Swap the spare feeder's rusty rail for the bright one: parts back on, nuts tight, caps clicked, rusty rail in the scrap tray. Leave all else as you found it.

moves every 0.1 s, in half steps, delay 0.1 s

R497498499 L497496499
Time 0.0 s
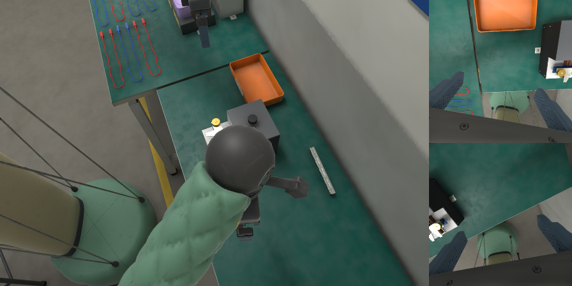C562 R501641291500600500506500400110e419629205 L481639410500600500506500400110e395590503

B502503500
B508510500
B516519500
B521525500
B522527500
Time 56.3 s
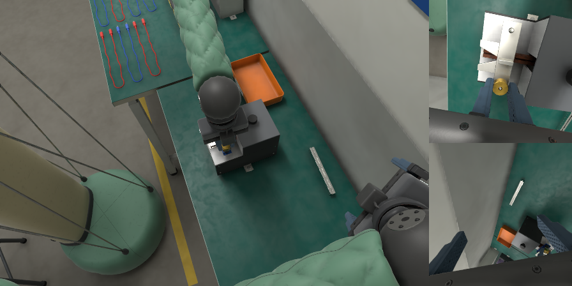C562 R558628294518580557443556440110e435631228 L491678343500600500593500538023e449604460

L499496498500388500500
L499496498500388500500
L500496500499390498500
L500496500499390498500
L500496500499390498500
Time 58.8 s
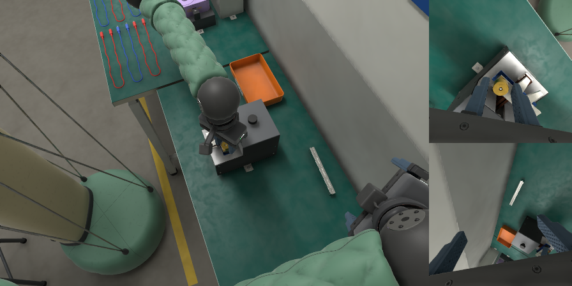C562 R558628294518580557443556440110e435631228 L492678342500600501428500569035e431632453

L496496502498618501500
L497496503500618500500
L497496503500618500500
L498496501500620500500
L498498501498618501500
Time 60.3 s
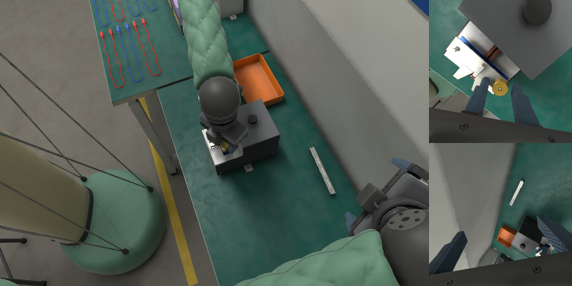C562 R558628294518580557443556440110e435631228 L492678343501600500570500428035e456591460

L499496503500618500500
L496496502500620500500
L496496502500618500500
L498498501500612500500
L498498501500596500500
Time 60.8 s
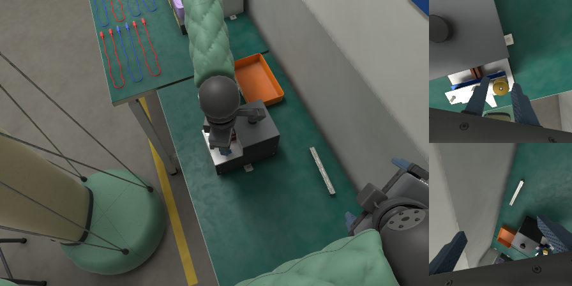C562 R558628294518580557443556440110e435631228 L491678343500600500472500404035e461580458

L499498503500572500500
L497496503500540500500
hold
hold
hold
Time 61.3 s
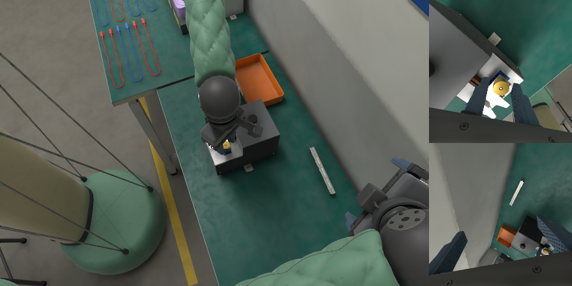C562 R558628294518580557443556440110e435631228 L492678343500600500435500424035e463575457

L498498501500500500465
hold
hold
hold
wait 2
L499498503500488500500
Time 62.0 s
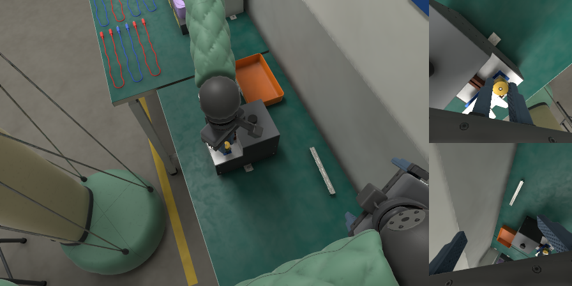C562 R558628294518580557443556440110e435631228 L492678343500600500435500424023e463575457

L499498503500462500500
L499498503500434500500
L499496503500412500500
L499496503500396500500
L499496503500392500500
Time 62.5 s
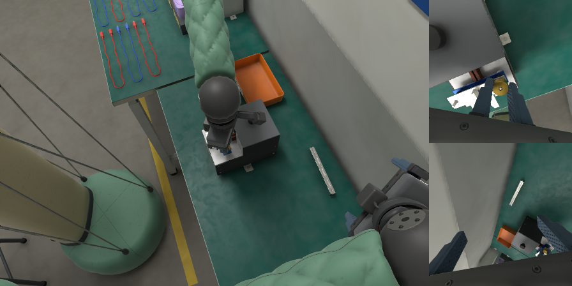C562 R558628294518580557443556440110e435631228 L492678343500600500479500402023e461580458

L499496503500390500500
L499496503500390500500
L499496503500390500500
L499496503500392500500
L499496503502390499500
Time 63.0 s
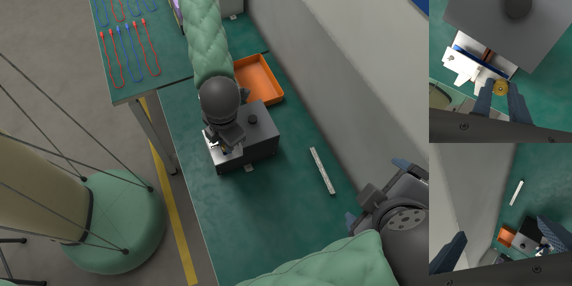C562 R558628294518580557443556440110e435631228 L492678343500600500570500428023e457590460

L497496503502390499500
L497496503500392500500
L497496503500390500500
L497496503500390500500
L497496503500390500500
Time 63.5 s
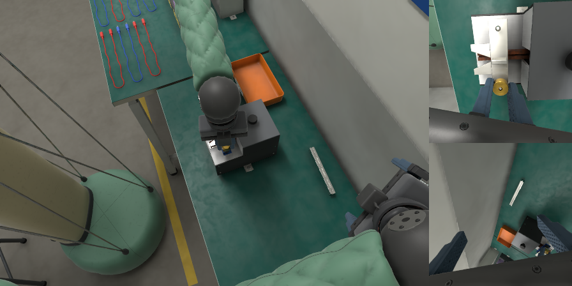C562 R558628294518580557443556440110e435631228 L492678343500600500599500517023e451601461

L497496503500390500500
L497496503502392499500
L497496503502390499500
L497496503500390500500
L497496503500392500500
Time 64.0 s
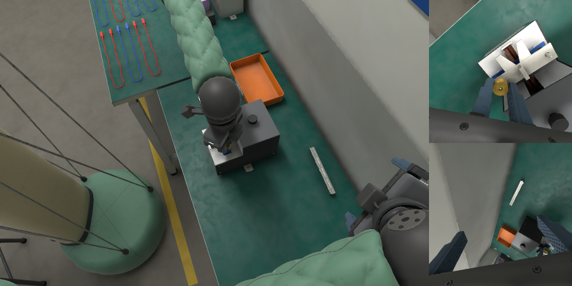C562 R558628294518580557443556440110e435631228 L492678343500600500540500592023e444613460

L497496503500392500500
L497496503500390500500
L497496503500390500500
L497496503500392500500e473544472
L497496503500392500500
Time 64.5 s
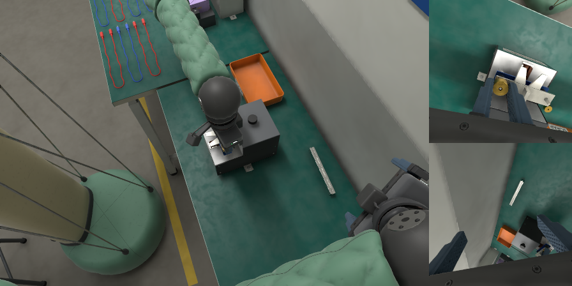C562 R558628294518580557443556440110e435631228 L492678343500600500448500585023e435626456

L497496503500396500500
L497496503500410500500
L497496503500434500500
L497496503500464500500
hold
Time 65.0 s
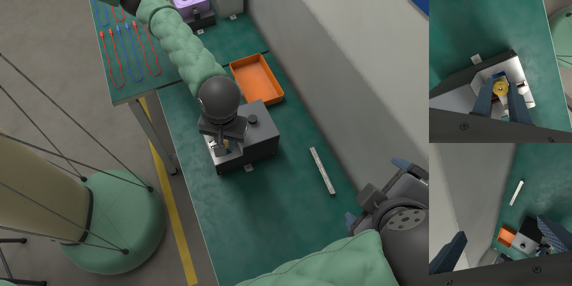C562 R558628294518580557443556440110e435630228 L492678343500600500403500525023e427637451

hold
L499498503500500500500
hold
hold
hold
L499498503500502500513
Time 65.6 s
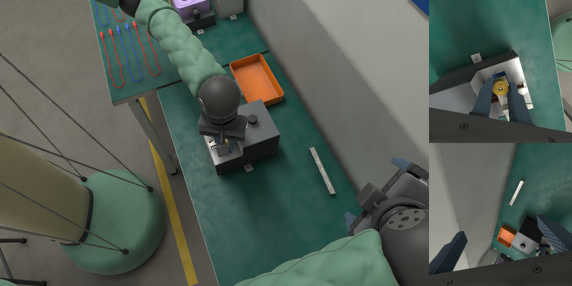C562 R558628294518580557443556440110e435630228 L492678343500600499403500522023e426638451

hold
hold
L496496502
hold
L496496500502520499500
L496498500502550499500
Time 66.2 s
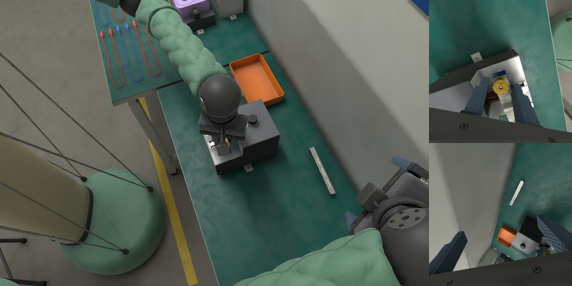C562 R558628294518580557443556440110e435630228 L492678343500600499403500523036e426638451

L498496501500580500500
L499496503500602500500
L499496503500616500500
L496496502500616500500
L499496503498616501500
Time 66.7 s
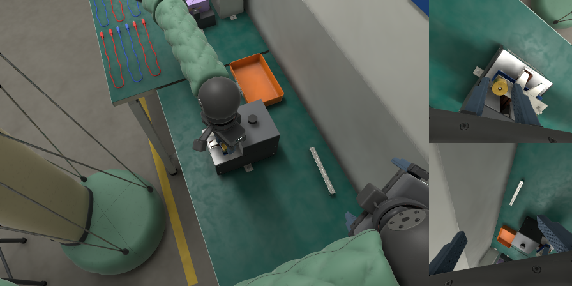C562 R558628294518580557443556440110e435630228 L491678343500600501443499582036e435627456

L499496503498618501500
L498496501500616500500
L496496500500616500500
L496496502500616500500
L499496503500620500500
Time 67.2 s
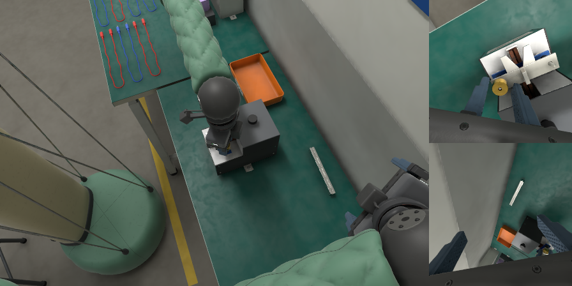C562 R558628294518580557443556440110e435630228 L491678343500600501542499591036e444613459

L499496503500620500500
L499498503501616502500
L496498502499616503500
L498496501498616501500
L498496501500620500500
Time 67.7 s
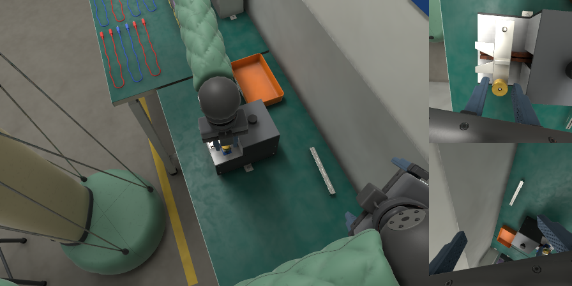C562 R558628294518580557443556440110e435630228 L492678343500600501600500509036e452599460

L496496502500618500500
L496496502500616500500
L498496501500616500500
L498496501500618500500
L498498501498620501500
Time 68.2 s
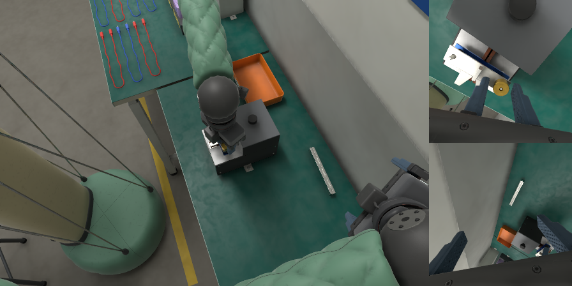C562 R558628294518580557443556440110e435630228 L492678343501600500557500418036e458588460

L496496502501618502500
L496496502500618500500
L498496501500608500500
L499498503500592500500
L499498503500564500500
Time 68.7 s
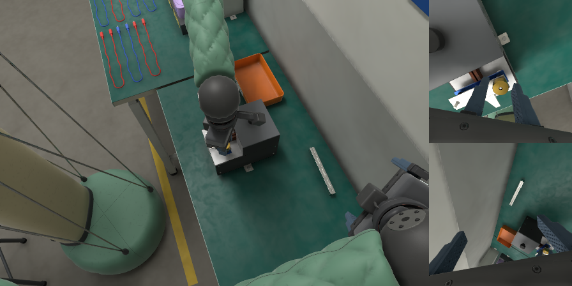C562 R558628294518580557443556440110e435630228 L491678343500600500459500409036e462577458

L497498503500528500500
hold
L496496502500500500500
L496496502500500500465
hold
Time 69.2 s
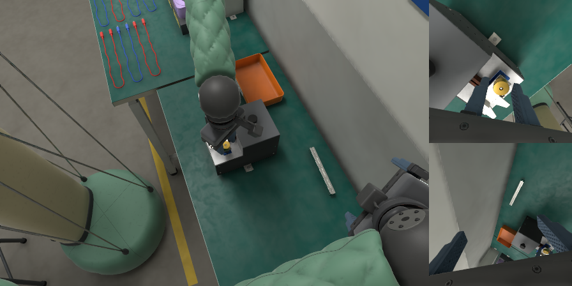C562 R558628294518580557443556440110e435630228 L492678343500600500435500424036e463575457

L498498501
hold
hold
L498498501500482500500
L498498501500454500500
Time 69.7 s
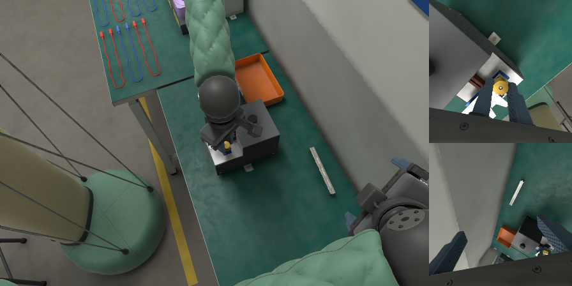C562 R558628294518580557443556440110e435630228 L491678343500600500435500424022e463575457

L499498503500426500500
L499498503500406500500
L499498503500394500500
L499498503500390500500
L499498503500390500500
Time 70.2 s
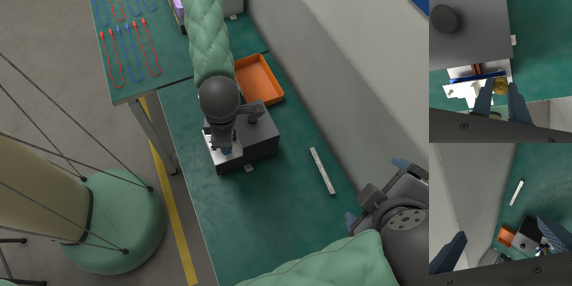C562 R558628294518580557443556440110e435630228 L491678343500600500505500400022e461581458

L499498503500392500500
L499498503500392500500
L500498504500390500500
L500498504502390499500
L500498504502390499500
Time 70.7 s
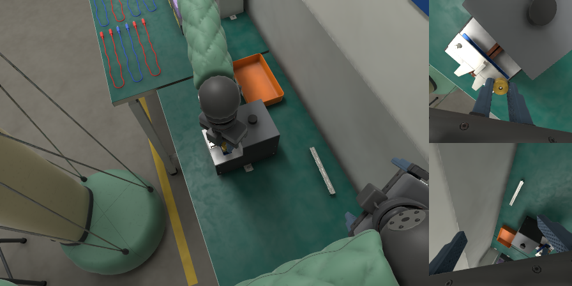C562 R558628294518580557443556440110e435630228 L491678342500600500585500448022e456592460

L498498505502392499500
L498498505500390500500
L498498505500392500500
L498498505500392500500
L498498505500392500500
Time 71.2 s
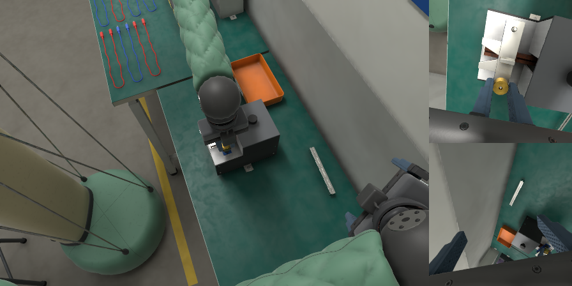C562 R558628294518580557443556440110e435630228 L492678342500600500591500541022e450603461

L498496505500390500500
L495496504500390500500
L495496504501390502500
L495496504501390502500
L495496504501390502500
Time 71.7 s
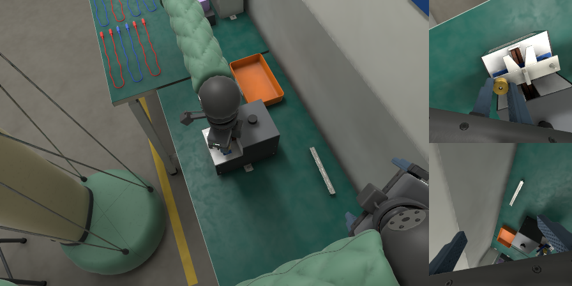C562 R558628294518580557443556440110e435631228 L492678343500600500516500599022e442615459

L495496504500392500500
L495496504500390500500e472546475
L494496502500392500500
L496496502501392502500
L496496502501400502500
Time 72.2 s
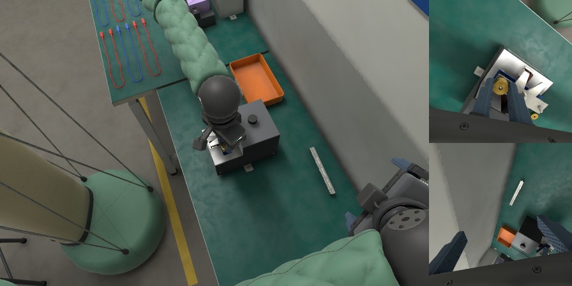C562 R558628294518580557443556440110e435630228 L492678343500600500427500569022e434628456

L496496502500418500500
L496496502500442500500
hold
L496498502500494500500
hold
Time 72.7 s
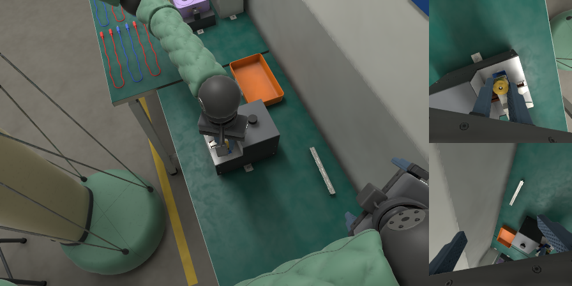C562 R558628294518580557443556440110e435630228 L492678343500600500403500524022e427637451

L496498502500500500513
hold
hold
hold
L498496501500502500500
L498496501500520500500
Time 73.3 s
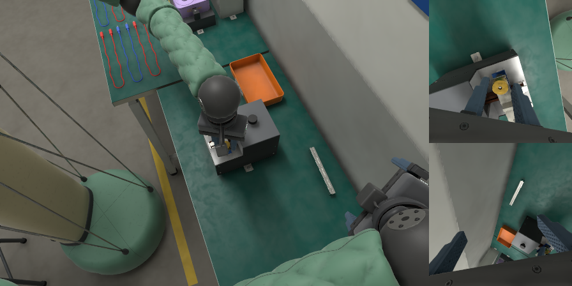C562 R558628294518580557443556440110e435630228 L491678343500600500403500523035e427637451

L498496501500550500500
L499496503500582500500
L499496503500608500500
L499496503498618501500
L498496501498622501500
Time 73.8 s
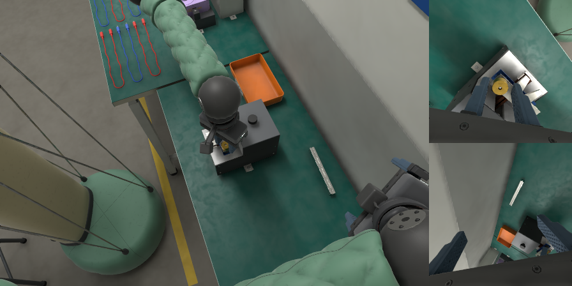C562 R558628294518580557443556440110e435630228 L492678343500600501428499569035e433629455

L496496502500620500500
L496496502500622500500
L498496501500622500500
L498496501498624501500
L498496501498622501500
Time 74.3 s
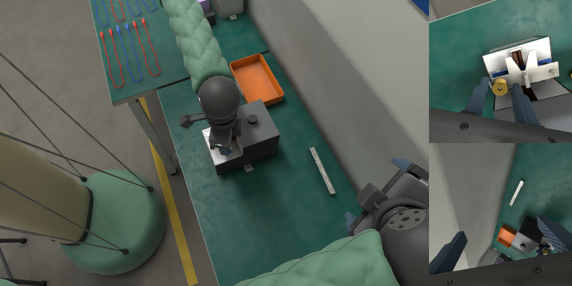C562 R558628294518580557443556440110e435630228 L492678343500600501527499596035e443614459

L499496503500622500500
L497496503500620500500
L496496502500620500500
L499498503498622501500
L498498501498624501500
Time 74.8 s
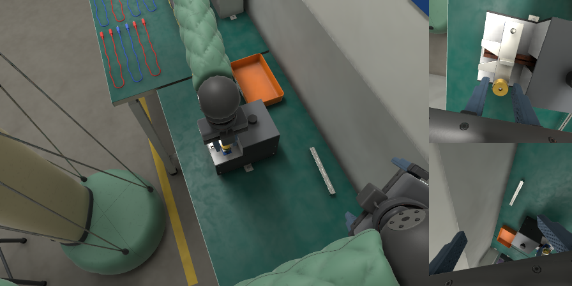C562 R558628294518580557443556440110e435630228 L491678343501600500598499521035e451600461

L499496503500624500500
L496496502500622500500
L498496501500620500500
L496496502500618500500
L498496501500616500500
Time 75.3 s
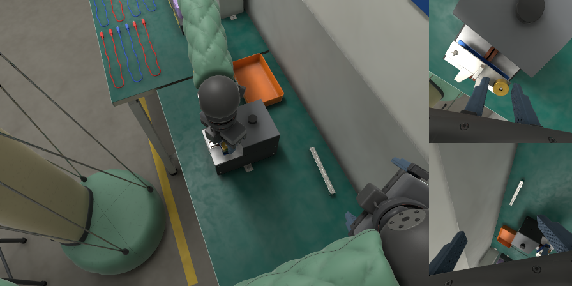C562 R558628294518580557443556440110e435630228 L491678343500600500563500423035e457588460

L498496501500614500500
L498498501500608500500
L498496501500596500500
L496496502501570502500
L497496503500536500500
